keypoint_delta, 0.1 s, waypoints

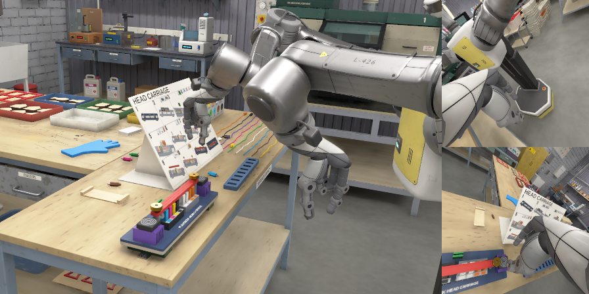R -48 346 1123, 0 100 0, -57 0 82, 22, tips 14 24 134, 16 78 135, 7 47 80, -11 43 71. L 188 333 701, 0 100 0, -86 0 -50, 17, tips 15 -27 134, 16 -74 135, 7 -47 80, -11 -43 71. Base. Camera 551, 2 31 95, 100 -5 0

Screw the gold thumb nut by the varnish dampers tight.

R498492500497500504503500496t500500500i500500500m500500500r500500500 L500500500499500501499501501t500499499i500500500m500499500r500500500 B500500500
